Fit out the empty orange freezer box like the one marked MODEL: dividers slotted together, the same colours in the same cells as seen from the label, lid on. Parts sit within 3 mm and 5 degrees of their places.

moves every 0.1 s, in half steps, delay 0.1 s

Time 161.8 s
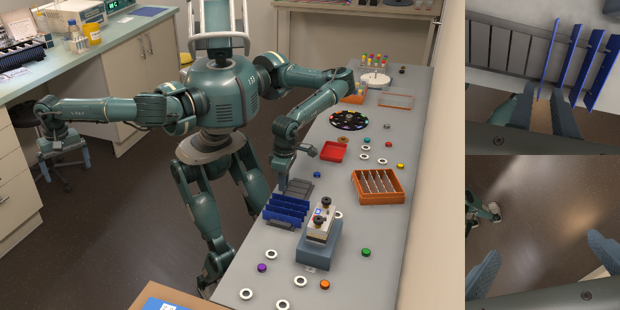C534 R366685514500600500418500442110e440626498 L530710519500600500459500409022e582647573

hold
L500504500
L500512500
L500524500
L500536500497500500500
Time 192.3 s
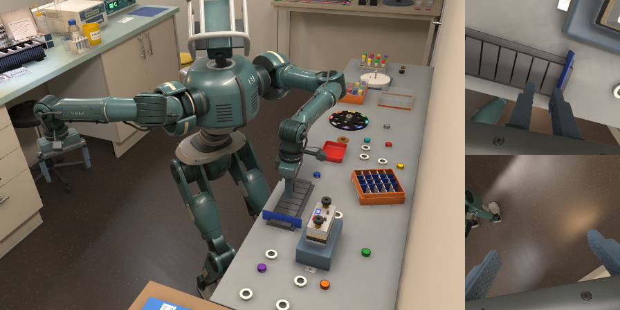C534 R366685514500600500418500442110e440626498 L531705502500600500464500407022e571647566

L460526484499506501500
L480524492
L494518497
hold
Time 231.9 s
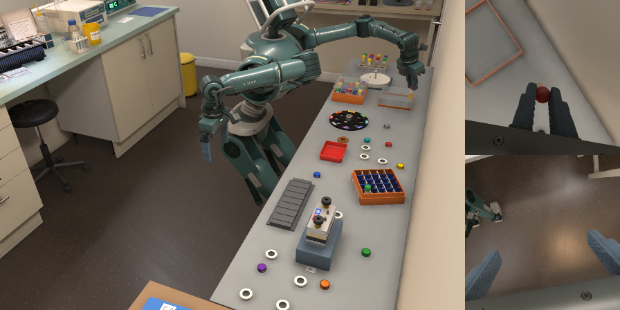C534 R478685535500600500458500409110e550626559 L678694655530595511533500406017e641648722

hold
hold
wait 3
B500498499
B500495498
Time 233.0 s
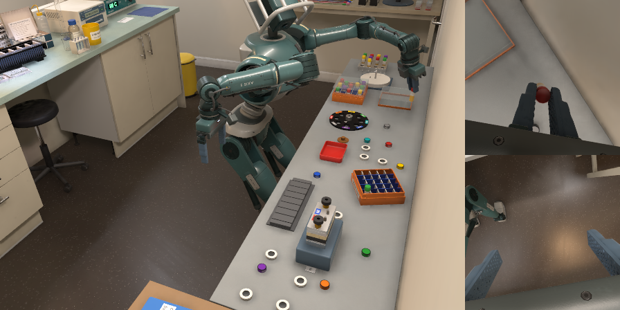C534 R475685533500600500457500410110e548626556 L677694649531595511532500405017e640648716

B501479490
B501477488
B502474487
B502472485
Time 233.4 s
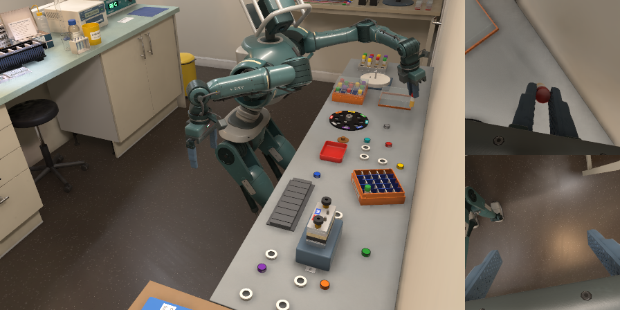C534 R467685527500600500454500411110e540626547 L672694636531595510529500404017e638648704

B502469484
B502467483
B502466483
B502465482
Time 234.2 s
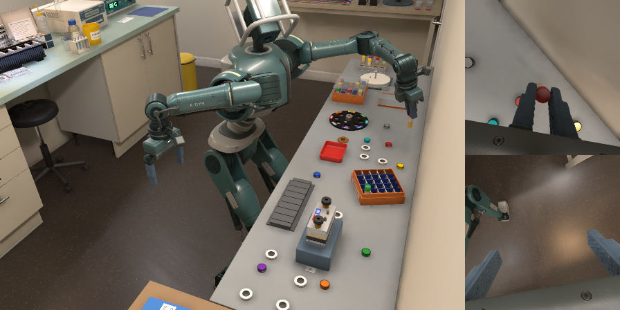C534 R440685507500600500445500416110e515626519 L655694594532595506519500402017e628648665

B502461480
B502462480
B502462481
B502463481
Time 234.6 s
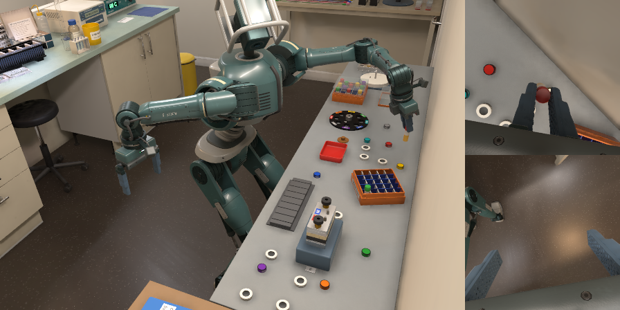C534 R423685497500600500440500420110e499626505 L644694571532595504513500401017e621648643

B502465482
B502466482
B502467483
B501469484
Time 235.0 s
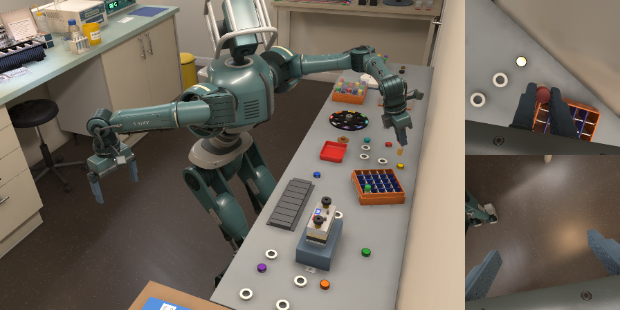C534 R407685488500600500436500423110e483626492 L631694550532595503507500400017e613648624

B501471486
B502474487
B502477488
B501479489
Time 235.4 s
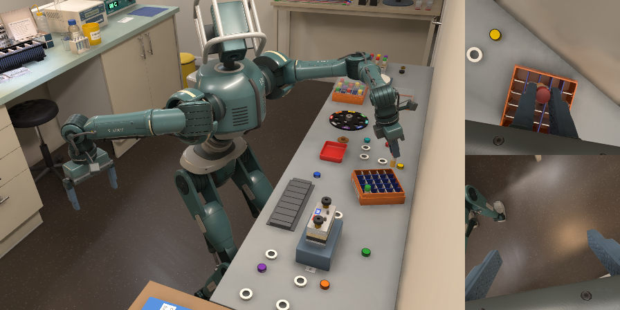C534 R393685482500600500432500426110e470626482 L620694534533595501503500400017e605648608

B501482491
B501485492
B501489494
B501492496
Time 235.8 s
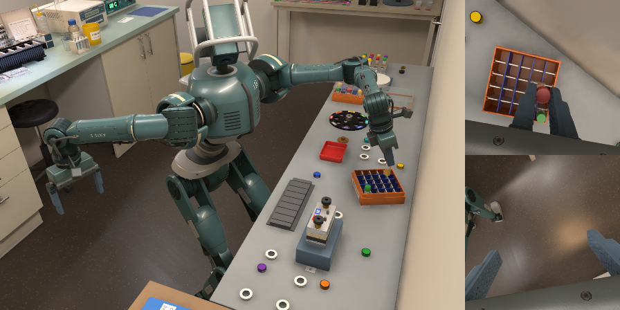C534 R385685479500600500430500428110e461626477 L613694523533595500500500400017e600648598

B500495497
hold
hold
hold
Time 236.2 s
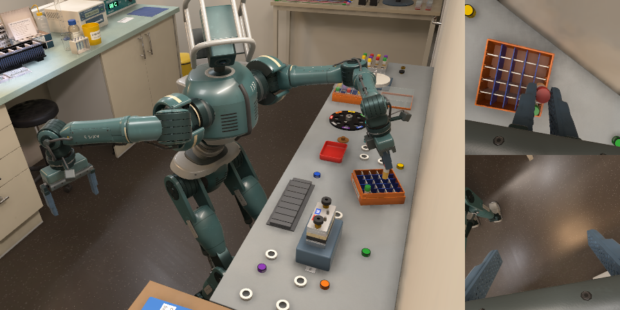C534 R382685478500600500429500429110e458626475 L611694520533595500499500400017e598648595

hold
hold
hold
hold
L500506500
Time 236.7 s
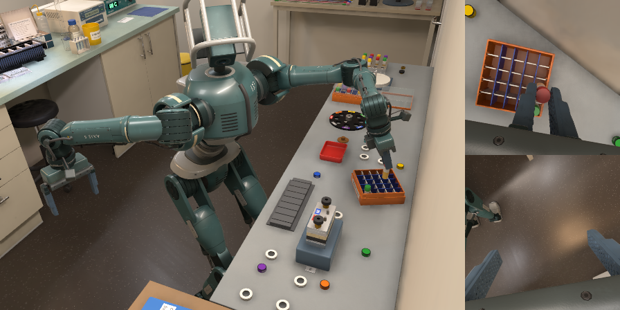C534 R382685478500600500430500429110e458626475 L611694520532595500499500400017e599648595

L500512500
L499524499
L499534499
L499544499499500501500
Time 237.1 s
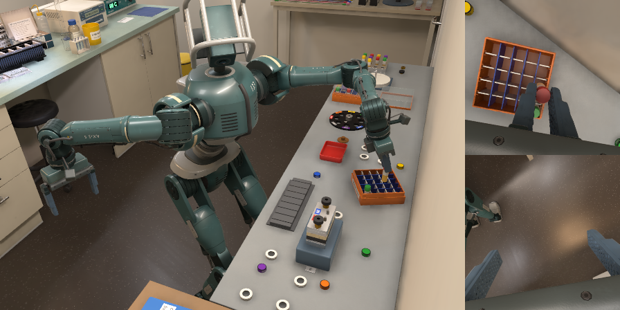C534 R382685478500600500430500429110e458626475 L611698520532595500499500400017e599650595

L500550500
L500554500
L500554500
L500546500
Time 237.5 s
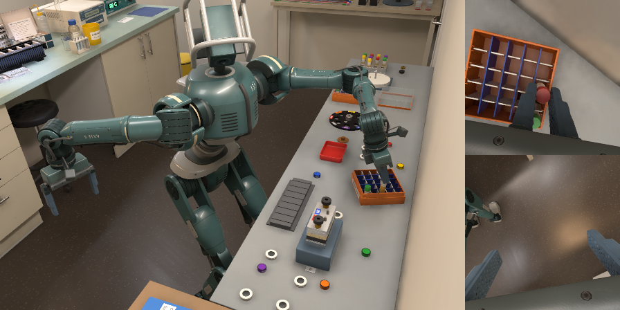C534 R382685478500600500430500429110e458626475 L611709520532595499499500400017e600655595

L500538500
L500526500e500504500
L501512499
L499502499
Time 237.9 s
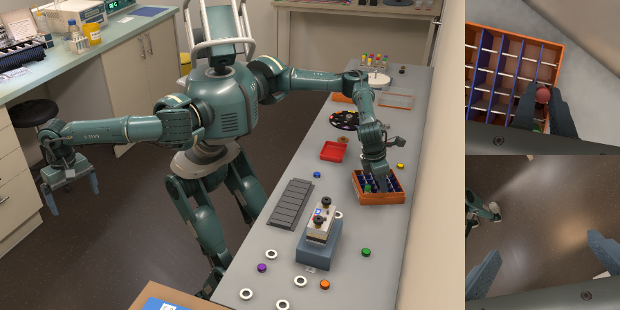C534 R382685478500600500430500429110e458626475 L611716520532595499499500400017e600659595

hold
L500502500
hold
L500502500500500500510
L500502500500500500509
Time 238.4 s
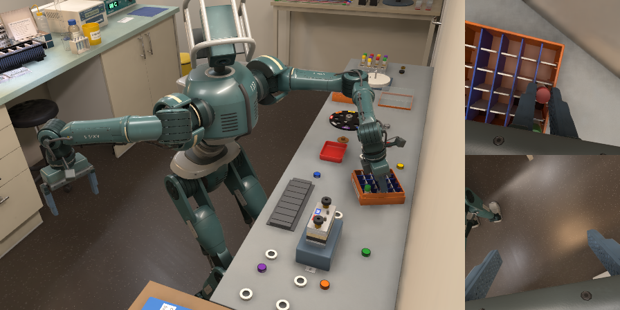C534 R382685478500600500430500429110e458626475 L611716520532595499499500400017e600659595

hold
hold
L500498500
L500490500
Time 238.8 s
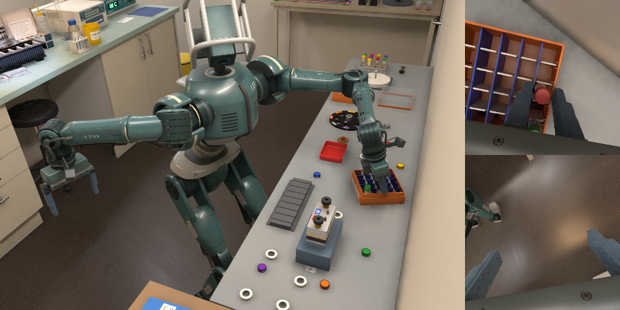C534 R382685478500600500429500429110e458626475 L611717520532595499499500400026e600659595

L501478501
L502462504
L503452511
L511452532
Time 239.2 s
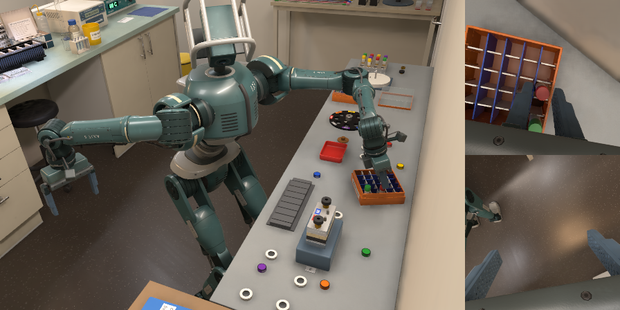C534 R382685478500600500430500429110e458626475 L611710521532595499499499400026e600657596

L519462553500500500503
L526478574
L532490591e518496589
L533498599e513496597
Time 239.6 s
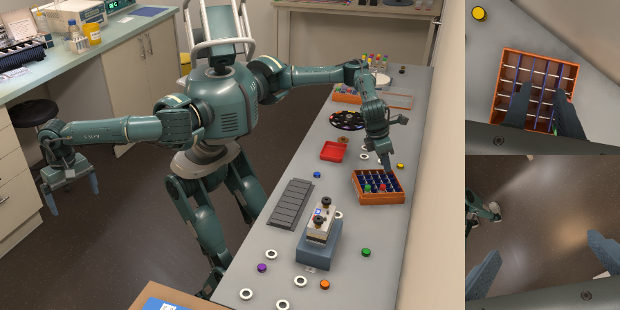C534 R382685478500600500430500429110e458626475 L616703534532595499499499400029e603654607

L533500602
L534500601
L534500601
L534502601
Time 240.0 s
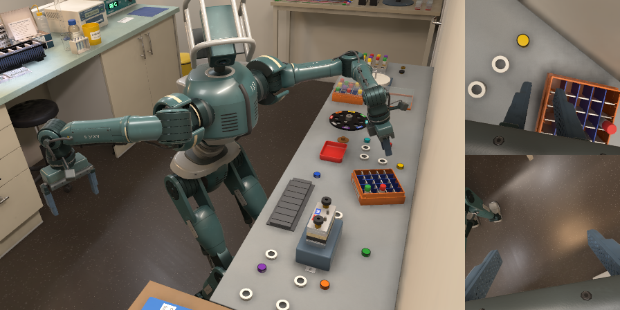C534 R382685478500600500429500429110e458626475 L623703556532595499499499400029e604654629

L534502601
L534500601
L534500601
L534500601
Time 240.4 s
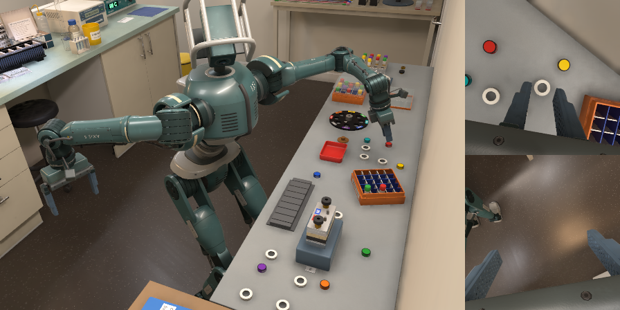C534 R382685478500600500430500429110e458626475 L631703578532595499499499400029e600657650

L534500601
L534500601
L534500601
L536498599
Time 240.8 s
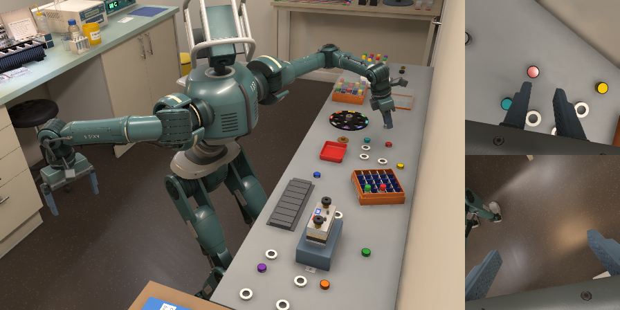C534 R382685478500600500430500429110e458626475 L638703601532595499499499400029e591661668

L534500601
L534500601501498499500
Re500500500 L536500599e463514537
L534500601
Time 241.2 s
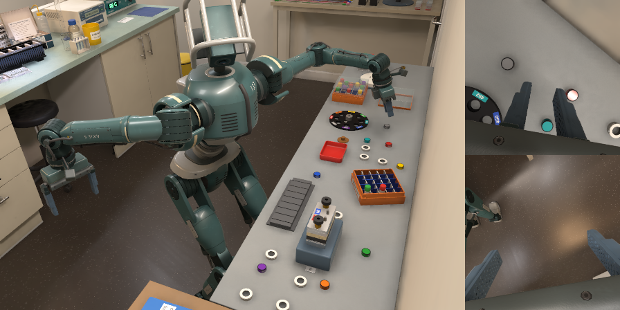C534 R382685478500600500430500429110e458626475 L646703623533595500499500400029e581663679

L533500599
L531500590
L528498576
L519500553
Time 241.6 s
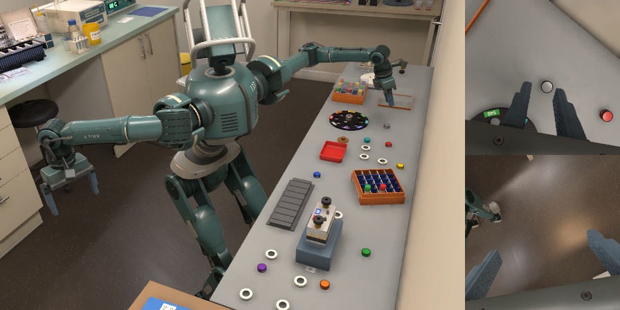C534 R382685478500600500430500429110e458626475 L653703644532595500500500400029e574665685

L511500532
L505500515
hold
L500500500
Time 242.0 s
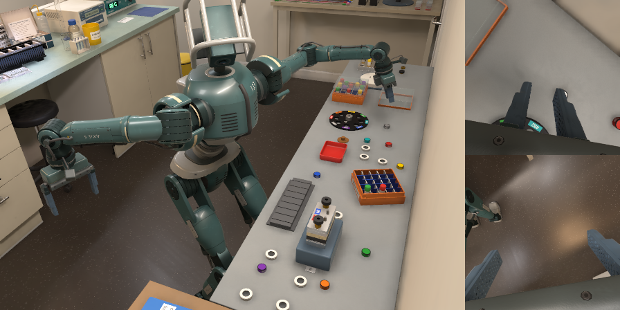C534 R382685478500600500430500429110e458626475 L655703650533595500500500400029e572665687

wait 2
B500502501
B500505502
B499508504
B499511506
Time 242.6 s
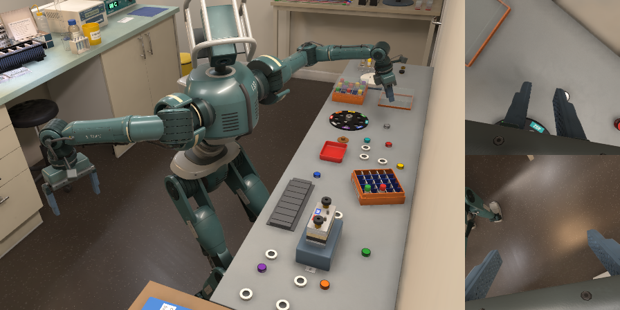C534 R384685478500600500430500429110e459626476 L655703652533595500500500400029e573665688

B499515508
B499518509
B498521511
B498524512
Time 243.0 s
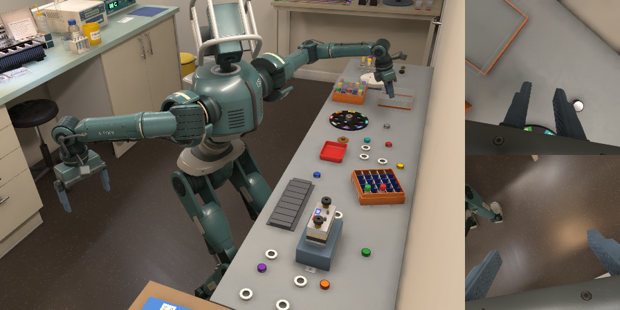C534 R391685481500600500432500427110e466626480 L658703662533595501503500400029e575665694

B498526513
B498528514
B497530516
B497533517
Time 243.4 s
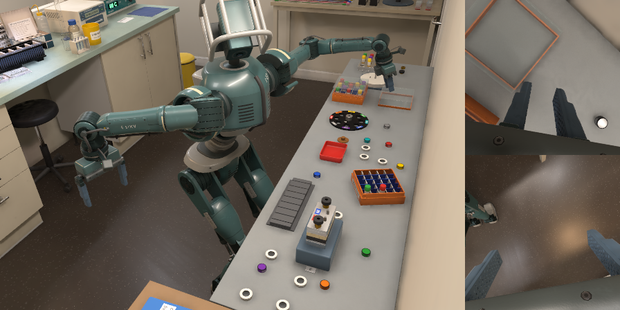C534 R403685487500600500435500424110e478626488 L663703678533595502507500400029e578665707

B497535518
B497536518
B497536519
B497537519
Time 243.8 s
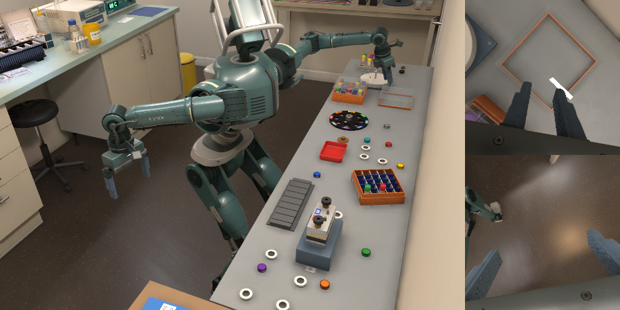C534 R419685495500600500439500421110e493626500 L668703700532595504512500401029e581665724

B496538520
B496539520
B497539520
B497538519
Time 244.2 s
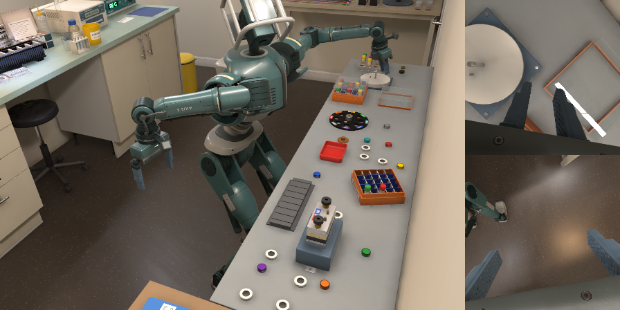C534 R436685505500600500444500417110e509626514 L671703725532595506518500402029e583665743

B497537519
B496537519
B497536519
B497534518
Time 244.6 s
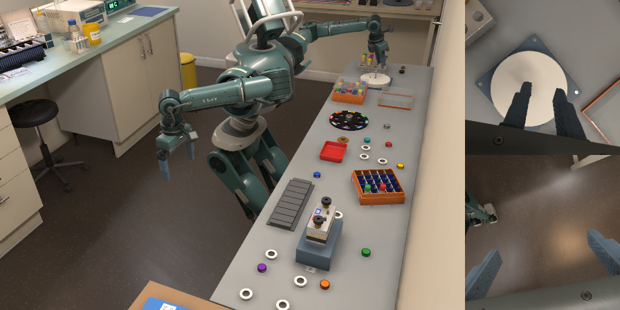C534 R452685515500600500449500414110e524626529 L674703749532595508524500403029e585665762

B497532517
B497531515
B498528514
B498526513
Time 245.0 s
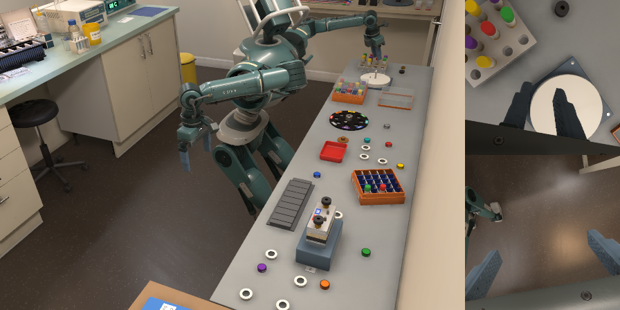C534 R465685525500600500453500412110e537626543 L675703769531595510529500404029e585665778

B498523512
B498521511
B499518509
B499514507
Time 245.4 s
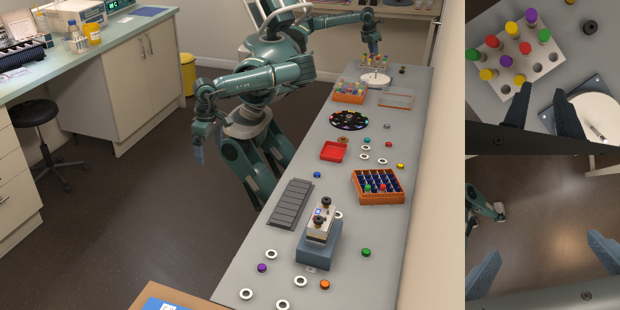C534 R474685532500600500457500410110e546626553 L675703784531595511532500405029e585665790

B499511506
B499508505
B500505503
hold
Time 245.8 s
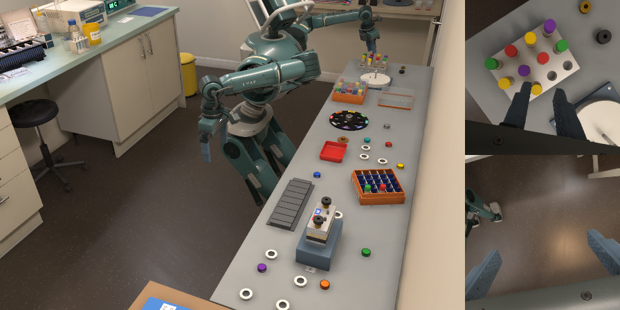C534 R478685535500600500458500409110e550626558 L674703791531595511534500406029e585665796

hold
hold
hold
hold
L500504500
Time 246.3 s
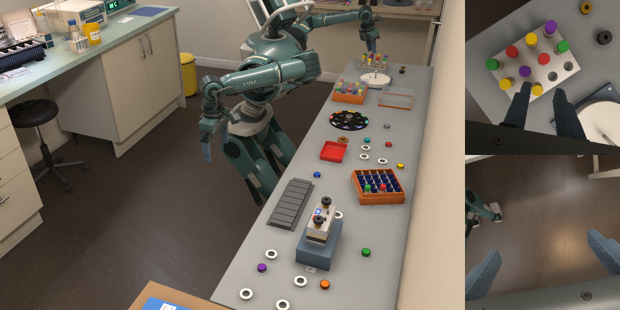C534 R478685535500600500458500409110e550626559 L675703791531595511534500406029e585665796

L497510500
L496522502
L494530503
L494534503500498500500
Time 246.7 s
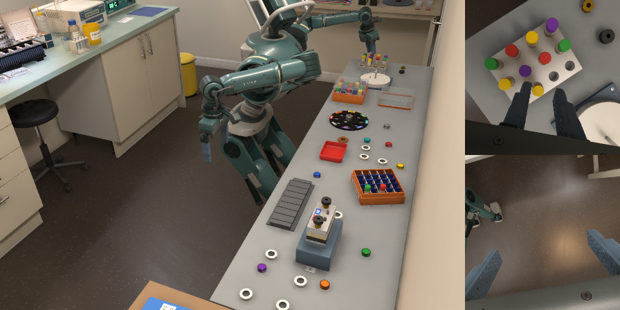C534 R478685535500600500458500409110e550626559 L674706791531595511534500406029e584665797

L496536502
L499534501
L499530501
L500520500
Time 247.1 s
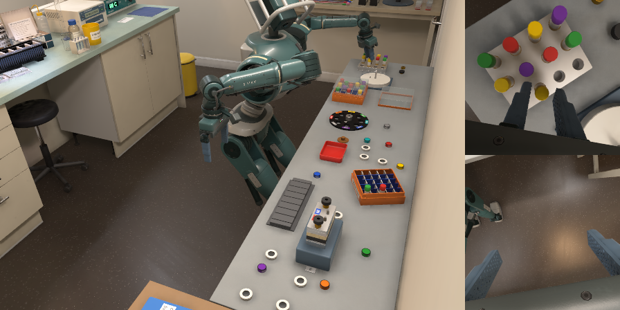C534 R478685535500600500458500409110e550626559 L673713791530595512535500406029e582665797

L500512500
hold
hold
L500500500500500500485
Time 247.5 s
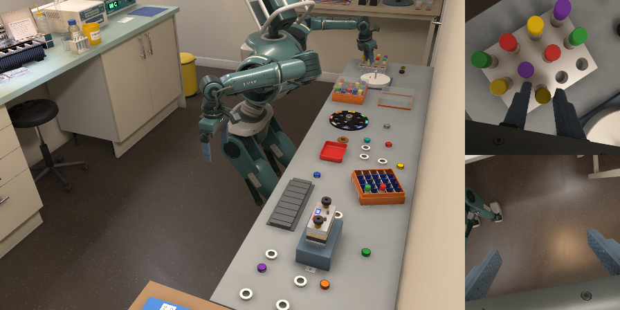C534 R478685535500600500458500409110e550626559 L673717791531594512535500406029e582665797

hold
hold
hold
L500498500500500500495
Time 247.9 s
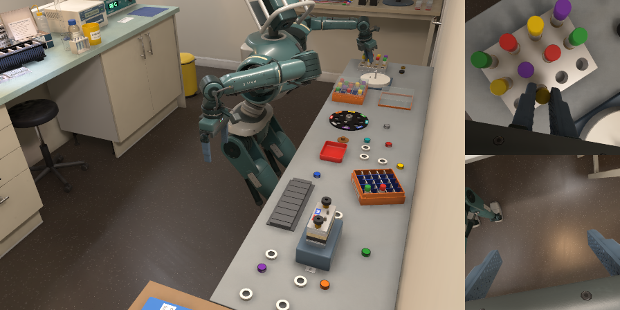C534 R478685535500600500458500409110e550626559 L673717791531594512535500406017e582665797

L500490500
L500478500
L500460500
L499442499
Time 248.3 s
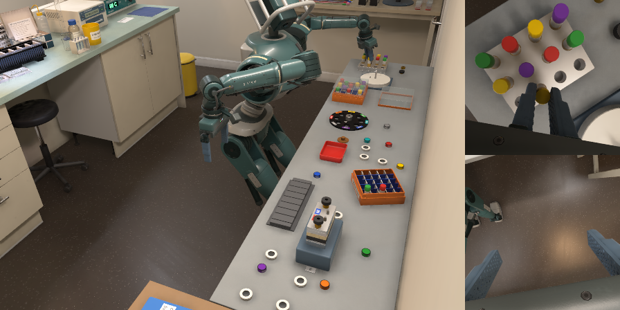C534 R478685535500600500458500409110e550626559 L673713791531594512535500406017e582665797

L500428497
L501422496
L502430480
L504444460
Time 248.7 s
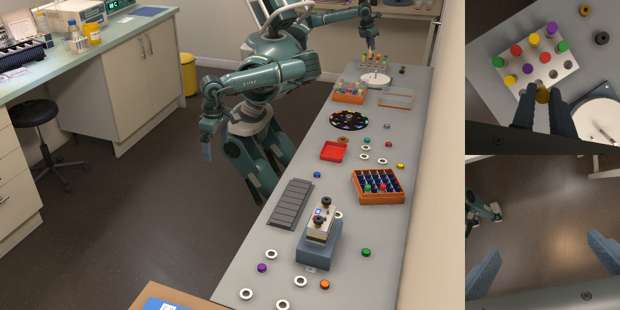C534 R478685535500600500458500409110e550626559 L673697790531594511535500406017e584664797

L508466436
L509484415
L510496402
L510500396
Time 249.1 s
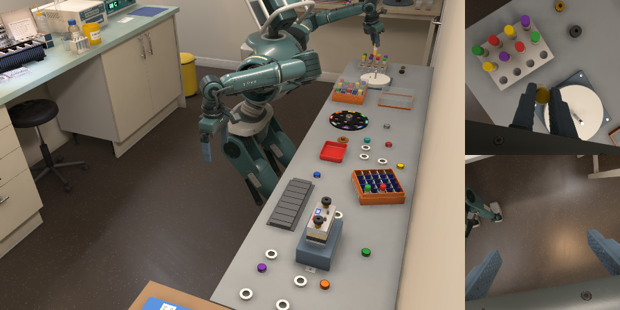C534 R478685535500600500458500409110e550626559 L675691775531594512535500406017e590663795

L511500395
L511500395
L511502395
L509502394500502500500
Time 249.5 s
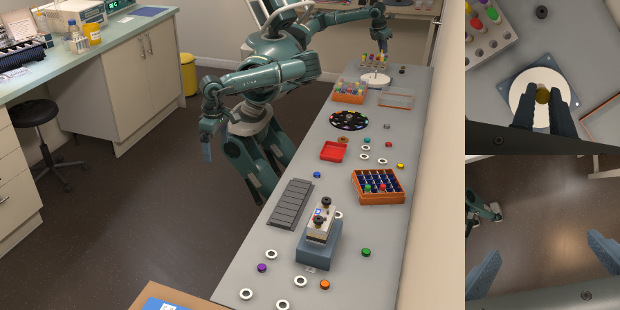C534 R478685535500600500458500409110e550626559 L677691752531594512535500406017e601661790

Re500500500 L511500395e561482456
L510500396
L510498396
L511502395
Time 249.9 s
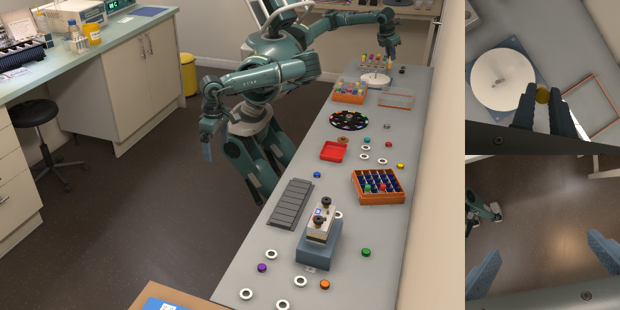C534 R478685535500600500458500409110e550626559 L679691728531594512534500406017e615658780

L511500395
L511500395
L511500395e550486423
L511500395e546482417
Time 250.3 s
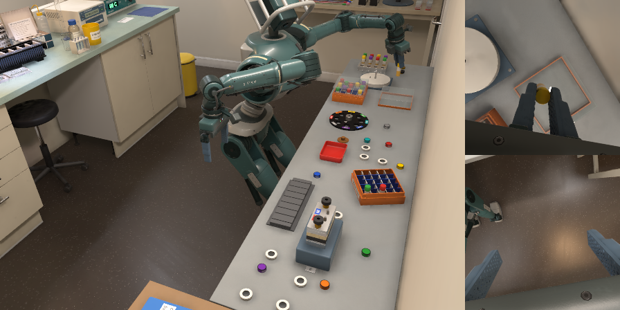C534 R478685535500600500458500409110e550626559 L682691705531595512534500406017e628655765

L511500395
L511500395
L511500395
L511500395
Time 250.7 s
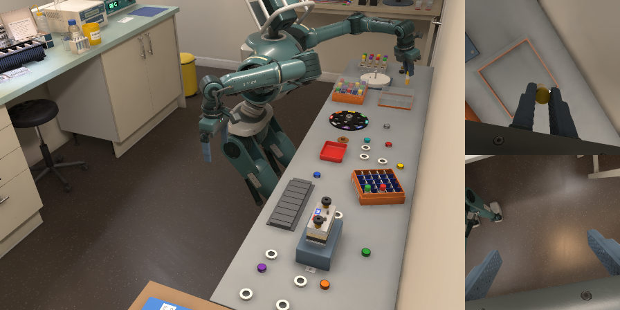C534 R478685535500600500458500409110e550626559 L684691682530595512534500406017e637653746

L508500406
L509500420
L505500445e504490443
L502500466
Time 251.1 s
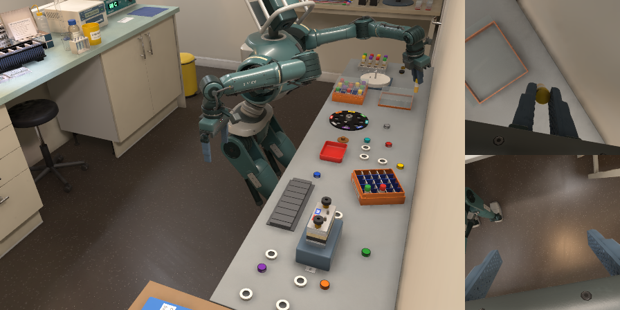C534 R478685535500600500458500409110e550626559 L686691663530595512534500406017e641652726

L501498484
hold
hold
hold
B500499500
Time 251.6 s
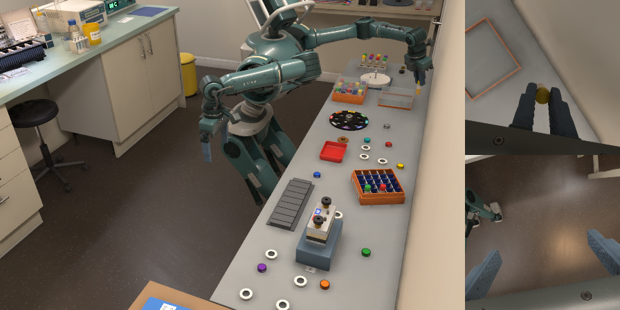C534 R478685535500600500458500409110e550626559 L686691660531595511534500406017e641651722

B500497498
B500494497
B501490495
B501487493
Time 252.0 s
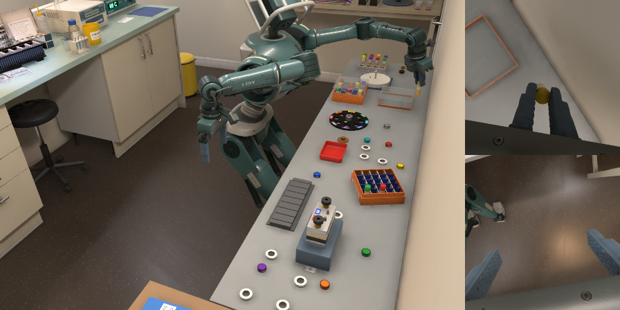C534 R476685534500600500458500409110e549626558 L686691657531595511534500406017e641651720

B501484491
B501481490
B501477489
B502475488
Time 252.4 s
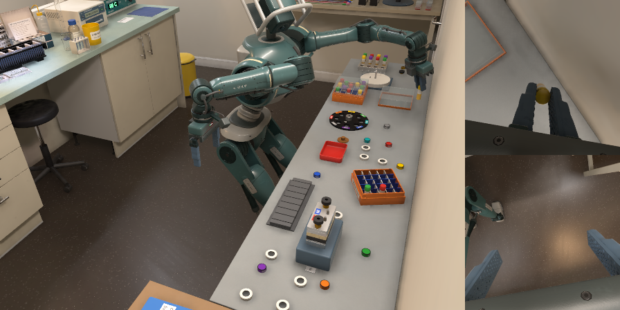C534 R469685528500600500455500411110e544626551 L682691646531595510531500405017e639651711

B502473486
B502471485
B501468484
B501466483
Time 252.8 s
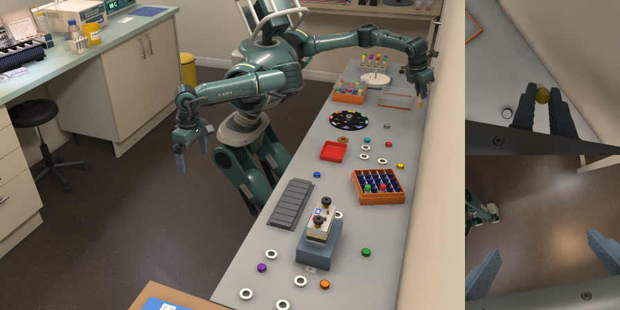C534 R459685520500600500451500413110e534626539 L676691628531595509527500404017e636651696

B502465482
B502464481
B502463481
L500500500 B502462480
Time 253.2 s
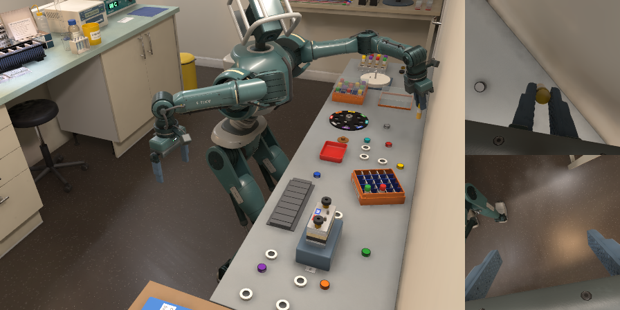C534 R444685509500600500446500416110e520626525 L667691605532595507521500402017e631651675

B502461480
B502461480
B502461480
B502462480
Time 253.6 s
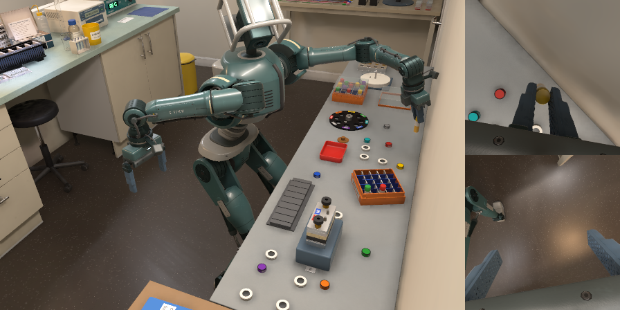C534 R427685499500600500441500419110e505626510 L656691581532595505515500401017e624651653

B502463481
B502464482
B502464482
B501466482
